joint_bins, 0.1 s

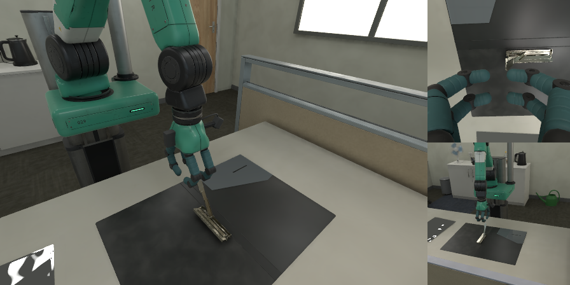R joints -16 35 123 0 22 15, 445 110 111, 0 0 -100, 100 2 0, 21, tips 18 -18 130, 18 18 130, -18 18 130, -18 -19 130. Torso joints 792. Camera 788 -95 447, -67 54 -52, 61 79 3

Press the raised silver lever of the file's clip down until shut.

129 133 125 128 126 127 26 128 130 127 128 126 127 128 126 127 128 130 127 128
